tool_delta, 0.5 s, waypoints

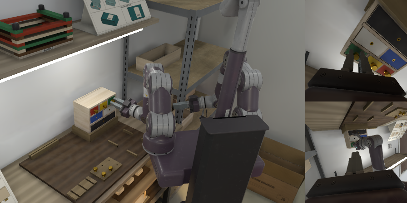R 191 831 1364, -97 26 5, -6 -1 -100, 0. L -140 856 1405, -83 0 55, -50 42 -76, 19. Base. Camera 1042, 4 51 86, 100 -8 0

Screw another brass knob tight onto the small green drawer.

R500500500500500500501 L500500499500500626482 B500500500
